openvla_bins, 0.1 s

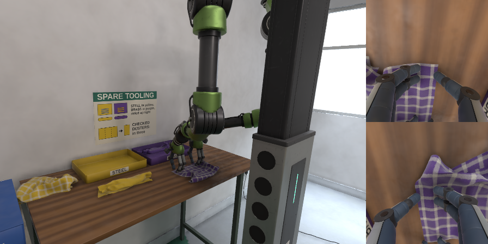R 69 229 1249, -4 98 21, 67 18 -73, 24, tips 0 -21 146, 12 20 147, -12 20 147. L -35 246 1155, -3 98 21, -66 -18 73, 24, tips 0 21 145, 12 -20 147, -12 -20 146. Base. Camera 1344, 4 -98 -21

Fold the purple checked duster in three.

127 129 129 128 128 128 48 128 128 128 128 128 128 128 128 128 128 129 128 128 128 128 49 128 128 128 128 128 128 128 128 128 128 128 128
